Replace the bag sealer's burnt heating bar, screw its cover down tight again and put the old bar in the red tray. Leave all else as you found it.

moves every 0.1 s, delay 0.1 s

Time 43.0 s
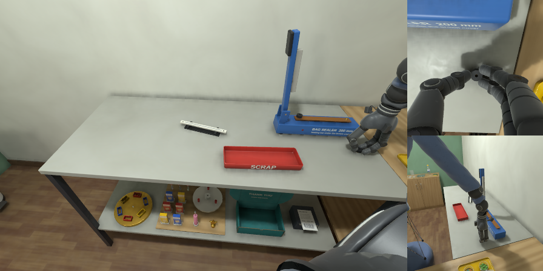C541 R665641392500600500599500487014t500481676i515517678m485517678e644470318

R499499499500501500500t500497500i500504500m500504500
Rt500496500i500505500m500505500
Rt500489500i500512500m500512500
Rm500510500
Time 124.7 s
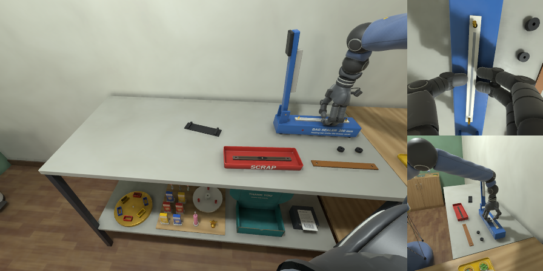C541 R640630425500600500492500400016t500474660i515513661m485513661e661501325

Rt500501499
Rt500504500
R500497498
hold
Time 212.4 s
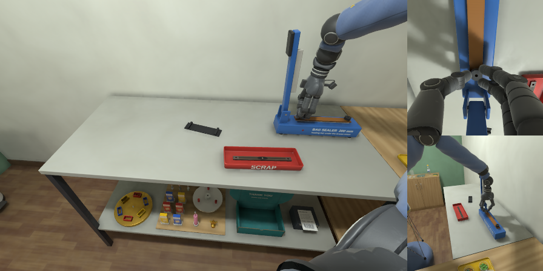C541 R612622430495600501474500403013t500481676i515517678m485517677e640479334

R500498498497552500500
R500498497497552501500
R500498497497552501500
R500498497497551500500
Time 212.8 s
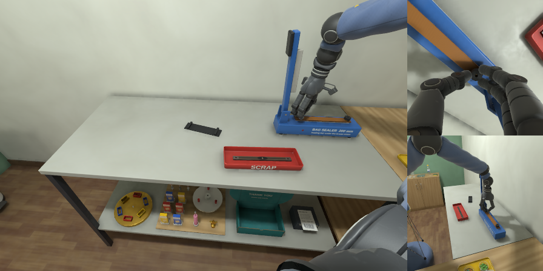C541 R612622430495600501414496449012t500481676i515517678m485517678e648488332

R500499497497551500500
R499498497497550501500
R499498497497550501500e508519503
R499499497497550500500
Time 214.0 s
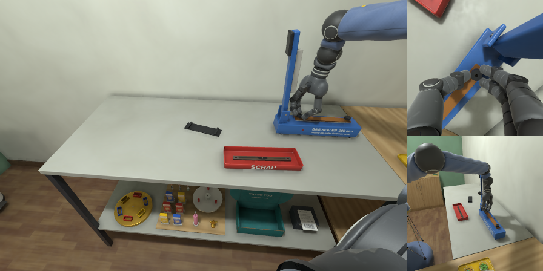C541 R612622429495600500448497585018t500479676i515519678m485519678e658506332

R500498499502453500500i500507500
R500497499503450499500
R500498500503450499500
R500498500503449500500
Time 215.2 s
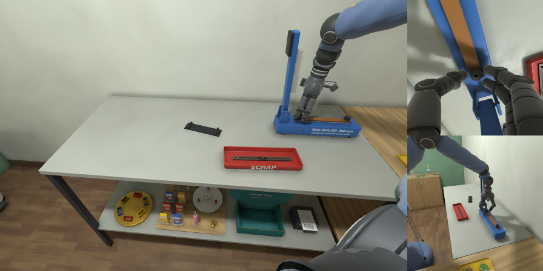C541 R612622430495600500464498407031t500473676i515527678m485527678e642482334

R498498499504447500500t500504500i500496500m500496500
R498498499504447500500
R499498498503447500500i500496500m500496500e475483508
R499499498503448499500t500504500i500496500m500496500
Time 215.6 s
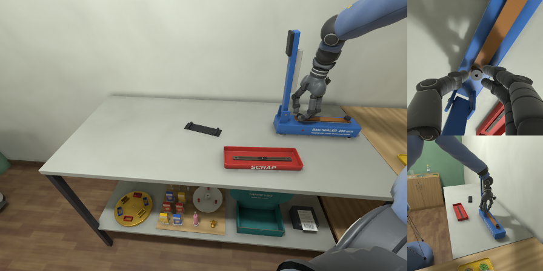C541 R612622430495600501541503409025t500476676i515524678m485524678e634474335

R498499498503454499500i500496500m500496500
R499498498502473500500t500504500i500496500m500496500
Rt500504500i500496500m500496500
Ri500501500m500496500
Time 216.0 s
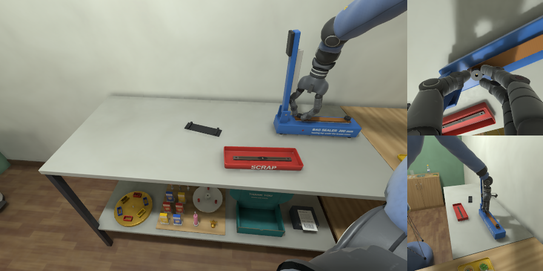C541 R612622430495600501582505442018t500479676i515520678m485520678e625467337

Rt500499500i500501500m500495500
R500499499500507500500t500503499i500497499m500499499
R500499499499526500500t500507497i500494498m500496498
R500499500498544501500t500506498m500497498
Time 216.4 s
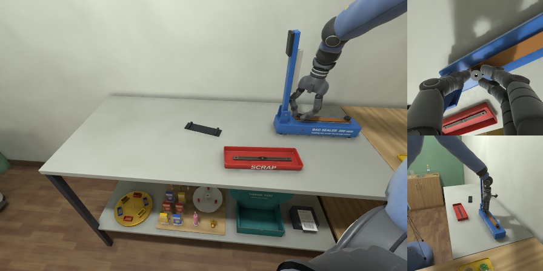C541 R612622430495600501576505435017t500479676i515520678m485518678e625467337

R501498499497552501500i500496499
R502498499497553500500t500506498i500495499m500496499
R501499499497553500500t500507498m500495499
R501498498497553500500t500508497i500495498m500494498
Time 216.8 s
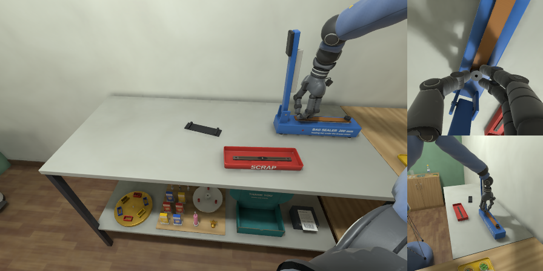C541 R612622430495600501510502401016t500480676i515518678m485518678e636475335

R501498498497553500500t500509497i500494498m500493498
R501499498497553500500t500510496i500493497m500493497e516523502
R501498497497553501500
R500498497497553501500m500492497
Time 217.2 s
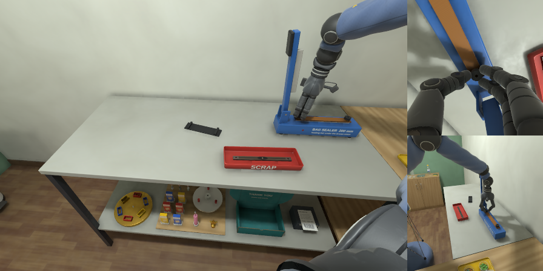C541 R612622430495600501436498423014t500481676i515518677m485518678e644484333

R500498497497552500500t500509497i500494498
R500498497497550500500
R499498497497550501500
R499498497497550501500
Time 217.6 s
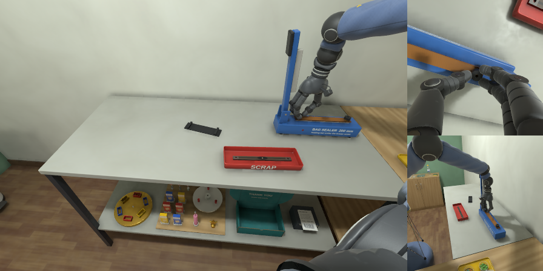C541 R613622429495600501401495489014t500481676i515518677m485518678e652493332

R500498497497550500500
R499498497497550500500e507517503
R499498498497551501500
R499498498497549501500t500507497i500494498m500493497
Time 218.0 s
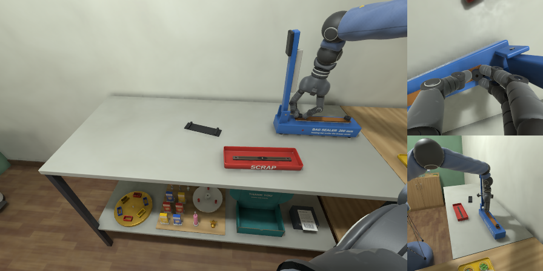C541 R612623429495600500420496560014t500482676i515518678m485518678e656502331

R499498498498535500500t500503499i500498499m500497499
R499497498499517500500t500499500i500501500m500501500
R500497498500504500500t500498500i500502500m500502500
R500497499500496500500t500497500i500503500m500503500
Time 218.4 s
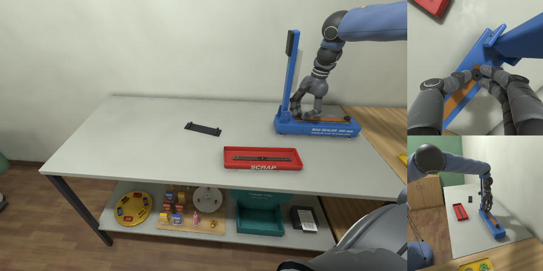C541 R612623429495600500452498587015t500481676i515519678m485519678e659507332

R500497499501480500500t500496500i500504500m500504500
R500498499502462500500t500494500i500506500m500506500
R500498499503452500500t500494500
R500498500503450499500
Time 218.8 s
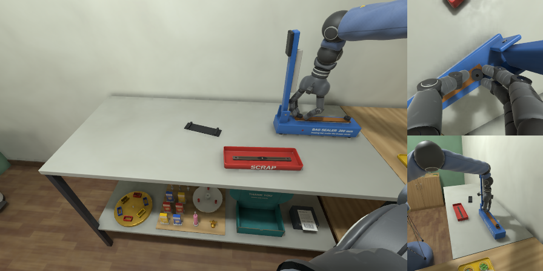C541 R612622429495600500422496563026t500475676i515525678m485525678e657504332

R500498500503450499500t500498501
R499498500503450500500
R499498500503449500500e487482503
R500498500503450500500
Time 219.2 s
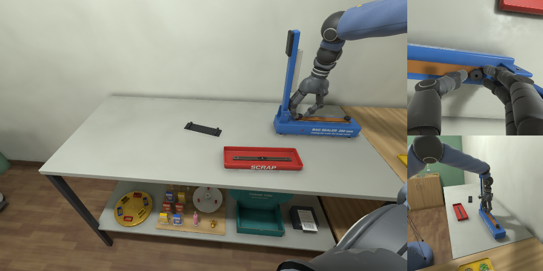C541 R613622429495600500400495493032t500472677i515527678m485527678e653496332

R499497500503450500500
R499498500503448500500
R498498499503447499500
R498498499504447499500
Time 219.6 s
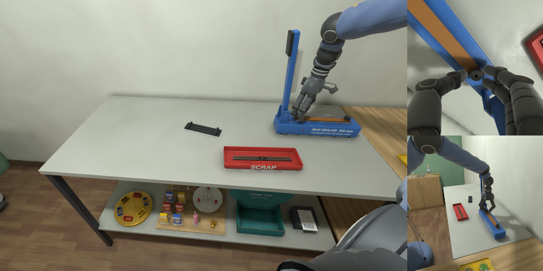C541 R612622430495600500434497425032t500472677i515527678m485527678e646487333

R498498499504447500500
R499498498503447500500e480482506
R499498499503448500500t500506500i500495500m500495500
R498498499503448500500
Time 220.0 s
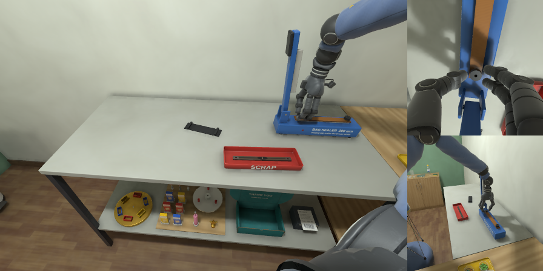C541 R612622430495600501497500400032t500472677i515527678m485527678e638477334

R499498498503447500500t500506500i500495500m500495500
R499499498503447500500t500506500i500495500m500495500
R499499497503457500500t500506500i500495500m500495500
R499498498502478500500t500500499i500495500m500495500
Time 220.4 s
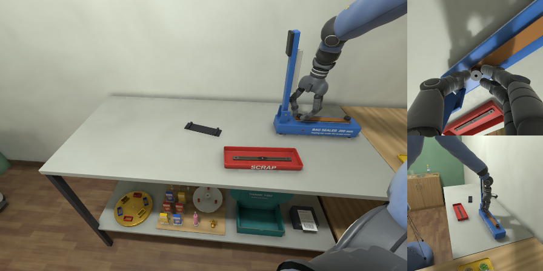C541 R612623430495600500569504427019t500479677i515521678m485521678e628469337

Rt500499499i500495500m500495500
Rt500503499i500499500m500499500
Rt500509498i500497499m500498499
R499498499500510500500t500513496i500495498m500495498
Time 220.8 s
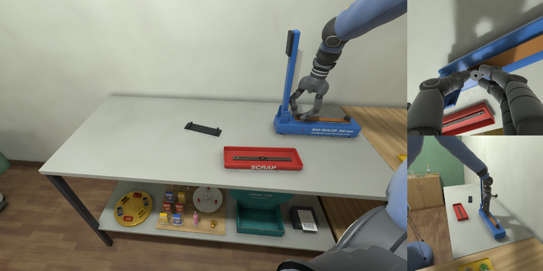C541 R612623430494600501581505442015t500479677i515517678m485517678e626468337

R500499499498531500500t500514495i500493497m500493497
R501498499497547500500i500492497m500492497
R501498499497552500500
R501498498497553500500e521522500
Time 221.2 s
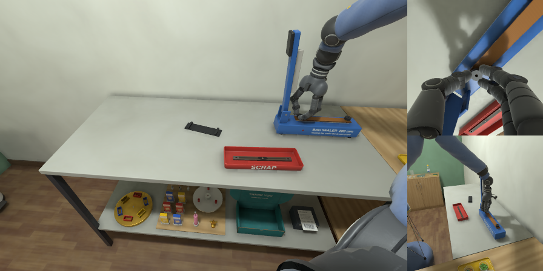C541 R612623430495600501544503410012t500482677i515517678m485517678e632472336

R501498498497553500500
R501498498497553500500
R501498497497553500500
R501498497497553500500
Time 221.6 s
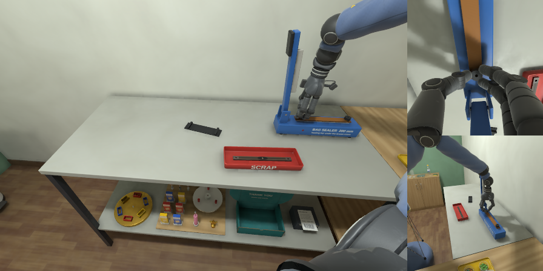C541 R612623430495600501467499406012t500482677i515517678m485517678e641480334

R501498497497553501500
R501498497497552501500e514522501
R500498497497551500500
R499498497497551500500
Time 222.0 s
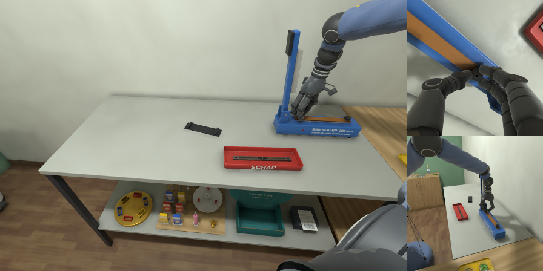C541 R613623430495600501410496456012t500483676i515517678m485517678e649489332

R499498496497550500500
R499498497497550501500
R499498497497550501500
R499498497497550501500
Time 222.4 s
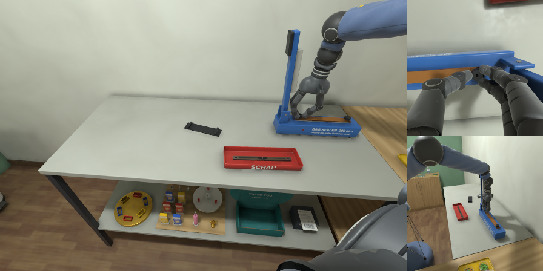C541 R613623429495600501402495521012t500483676i515518678m485517678e655498332

R499498497497551500500
R498497498497547500500t500507497i500493497m500493497
R499497498498531500500t500502499i500497499m500498499
R499497499499514500500t500499500i500501500m500501500
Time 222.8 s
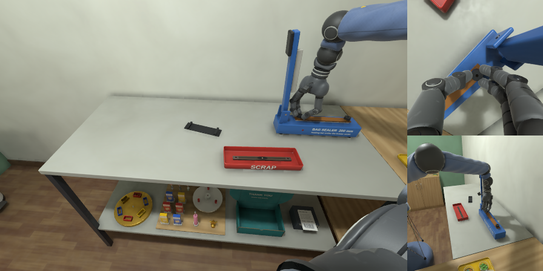C541 R612623429495600500442497581012t500483676i515518679m485518678e658506332

R499497499500503500500t500498500i500502500m500502500
R500497499501494500500t500497500i500503500m500503500
R500497499502476500500t500496500i500504500m500504500
R500497499502459500500t500492500i500508499m500508500
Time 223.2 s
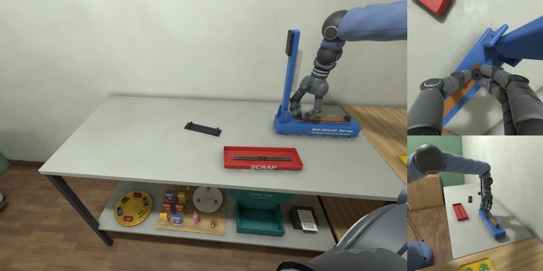C541 R612622429495600500445497584018t500480676i515521679m485520678e659507332

R500498499502451500500i500506499m500506500
R500498500503450500500
R500499500503450500500i500501500m500501500
R500498500503450499500e486481505
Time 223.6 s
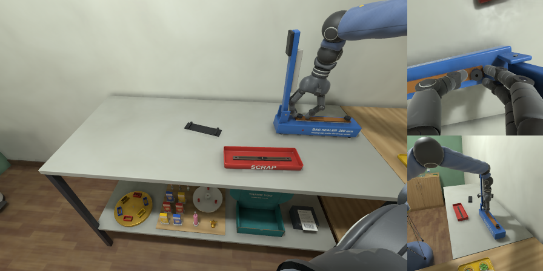C541 R612622429495600500407495535031t500473677i515527678m485526678e656500332

R499498500503449499500
R499497499503449500500
R499498499503449500500
R499498500503448500500
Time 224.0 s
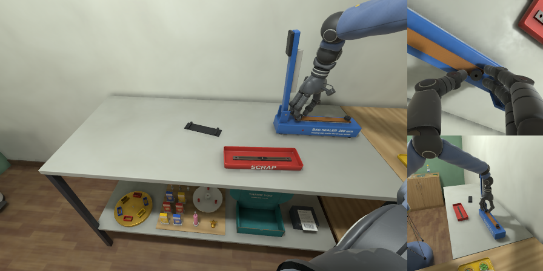C541 R613622430495600500412496453032t500472677i515527678m485527678e650491333

R499498499503448500500
R499498499504448500500e481480505
R498498499504447500500
R498497499503447499500t500501500m500499500
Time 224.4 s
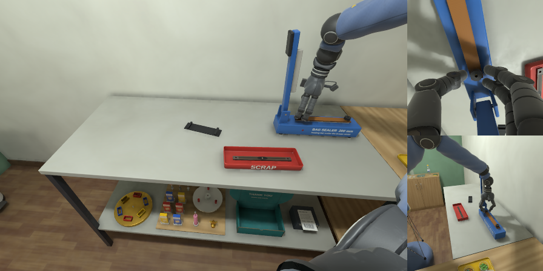C541 R612623430495600500471499404032t500472677i515527678m485527678e642482334

R498498499503448499500t500505500i500495500m500495500
R498499499503448500500
R499499498503447500500t500505500i500495500m500495500
R499498498503447500500t500505500i500495500m500495500
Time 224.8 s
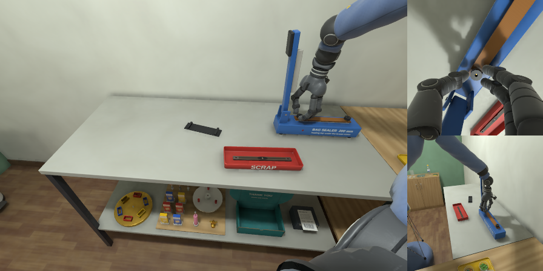C541 R612623430495600500547503412024t500477677i515523678m485523678e633473336

R499498497503461500500t500505500i500495500m500495500
R499498498502482500500t500499500i500495500m500495500
Rt500499500i500495500m500495500
Rt500504499i500498499m500498499
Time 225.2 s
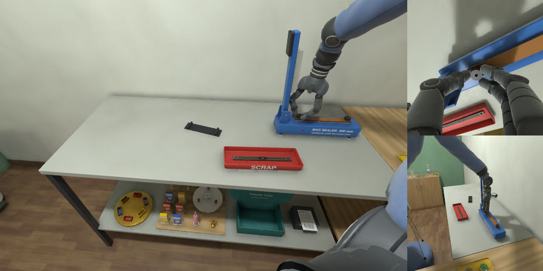C541 R612623430495600501582505442018t500478677i515519678m485518679e626467337

Rt500509497i500496498m500496498
R499498499499514500500t500513495i500494497m500494497
R500498499498535500500i500493497m500493497
R501498500498549501500t500511496i500493497
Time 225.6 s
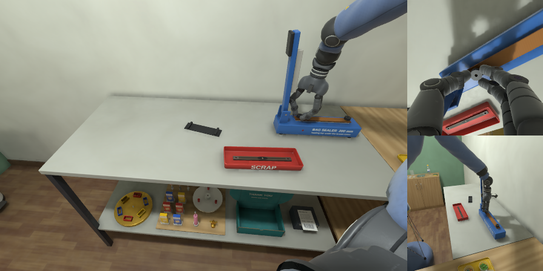C541 R612623430495600501577504436015t500480676i515518678m485518678e627468337

R502498499497553501500m500492497
R502498499497553500500
R501498499497553500500
R501498498497553500500
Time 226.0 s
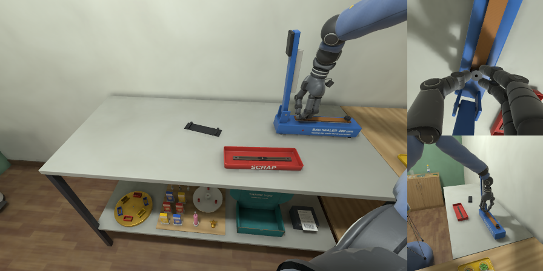C541 R612623430495600501512502401014t500481676i515518677m485518678e638477334

R501498498497553500500
R501498498497553500500
R501498497497553501500e514522502
R501498497497552501500
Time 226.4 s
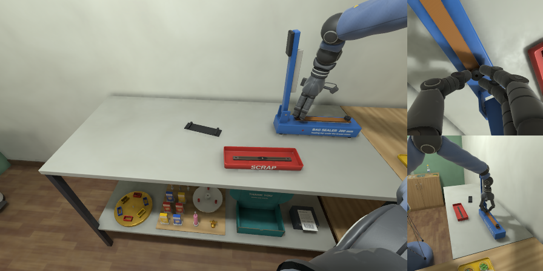C541 R612623430495600501430497428014t500481676i515518677m485518678e647486333

R500498497497551500500
R500498497497550500500
R500498497497550501500
R500498497497550501500
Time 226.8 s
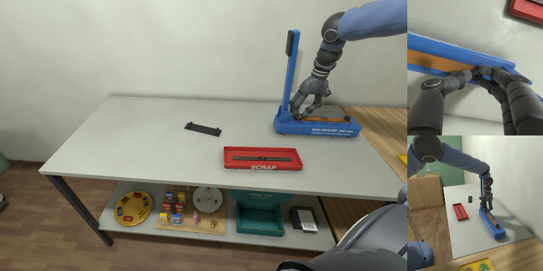C541 R613623429495600501400495496014t500482676i515518677m485518678e653495332

R499498497497551501500
R499498497497551500500
R499498498497550500500
R499498498497544501500t500505498i500495498m500493497
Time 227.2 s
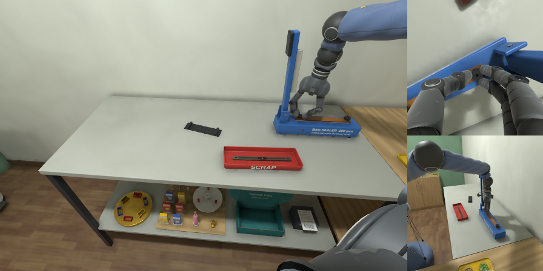C541 R612623429495600500425496566014t500482676i515519678m485518678e658504331

R499497499498528501500t500501500i500499500m500499500e500505503
R500498499500511500500t500499500i500501500m500501500e496496503
R500497499500501499500t500498500i500502500m500503500
R500498499501491500500t500497500i500503500m500504500
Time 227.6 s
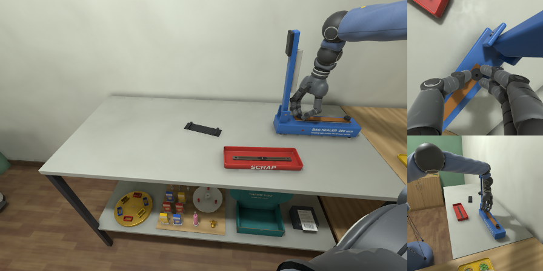C541 R612623429495600500452498588017t500481676i515520678m485520678e659506332

R500498499502472500500t500494500i500505500m500506500
R500498499503456500500t500493500i500507500m500506500
R500497499503450499500i500505500m500504500
R500498500503450499500i500502500
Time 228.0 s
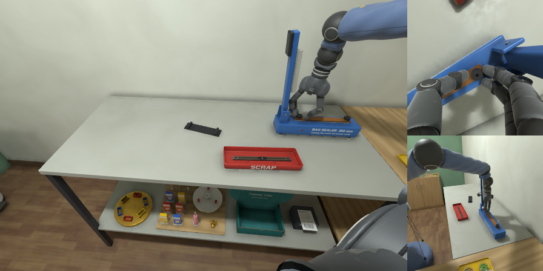C541 R612623429495600500418495557029t500474676i515526678m485526678e657502331

R499498500503450500500e485480505
R499498500503450500500
R500498500503450499500
R499498499503449499500
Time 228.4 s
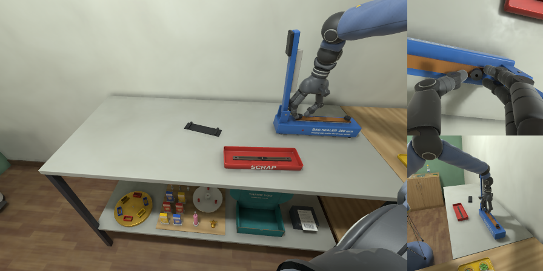C541 R613622430495600500401495486031t500473676i515527678m485526678e651492332

R499498499503448500500
R499498499503448500500
R499498499503448500500
R498497499503448499500
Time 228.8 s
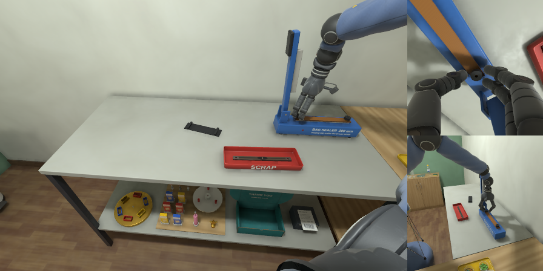C541 R612623430495600500440497420031t500473676i515527678m485526678e644484333

R498498499503447499500
R498498499503447500500t500502500i500498500m500497500
R499498499503447500500t500504500i500495500m500495500e478484507
R499498499504447500500m500495500
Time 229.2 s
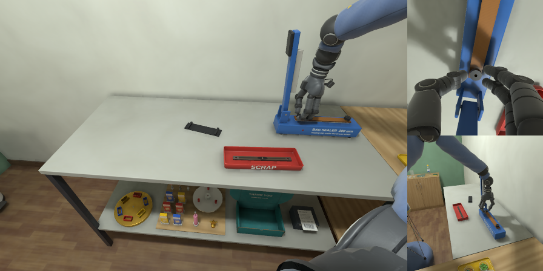C541 R612623430495600500514501401030t500473676i515526678m485525678e635475335

R498499498503448500500t500504500i500495500m500495500
R498499498503449500500t500504500i500495500m500495500
R499498498502465500500t500504500i500495500m500495500
R500498498501486500500t500504501i500495500m500495500
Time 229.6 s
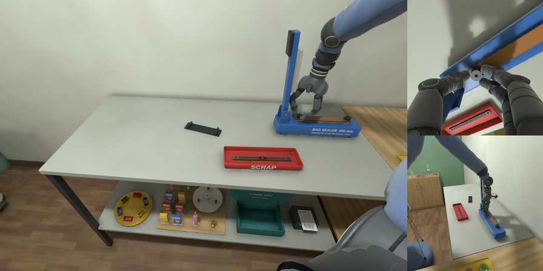C541 R612623430495600500578504437018t500479676i515520678m485519678e625467338

Rt500499501i500495500m500494500
Rt500501500i500499500m500499500
R499499499500502500500t500505498i500498499m500497498
R499499500499517500500t500511496i500494498m500493497
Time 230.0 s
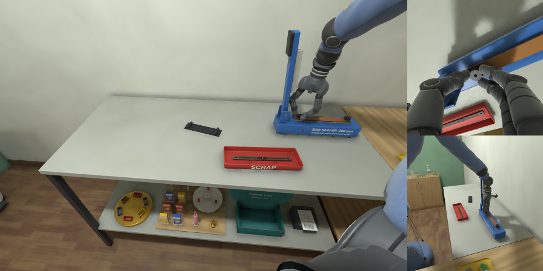C541 R612623430495600500581505442016t500478677i515517678m485517679e623466338

R500499500498537500500t500515494i500490496m500489495
R501498499498549500500t500515494i500488495m500488495e523519498
R501498499498551500500t500515494m500487495
R501498499498551500500
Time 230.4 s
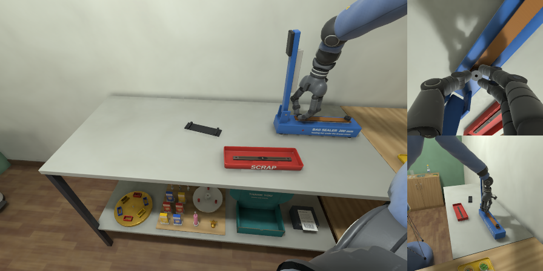C541 R612623430495600501538503408012t500481676i515516678m485516678e630470336

R501498499497552501500
R501498498497552501500
R501498498497551500500
R501498498497551500500e515521502
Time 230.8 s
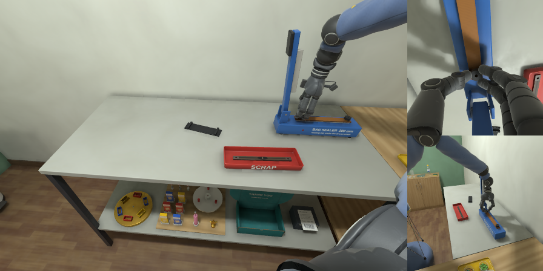C541 R612623430494600501472499404012t500482676i515516678m485516678e640479334

R501498498497551500500
R501498497497548500500
R501498497497545501500
R500498497498539501500
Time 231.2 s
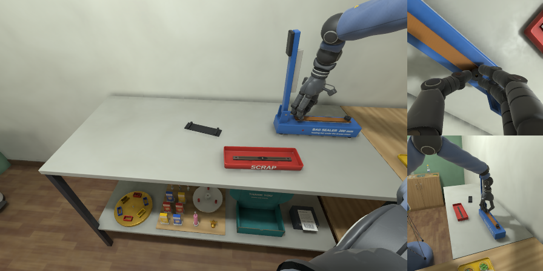C541 R613623430495600501411496455011t500482676i515516678m485517678e648488333

R500498497498534500500
R500498497498531500500
R500498498498530500500
R500498498498523500500
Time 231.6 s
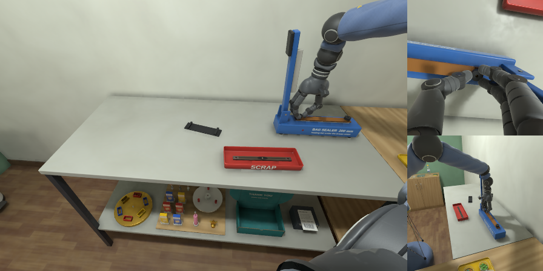C541 R613623429495600501400495499011t500483676i515516678m485517678e653494332

R500498499500496500500
Rt500512495m500484494
R499498499501495500500
hold
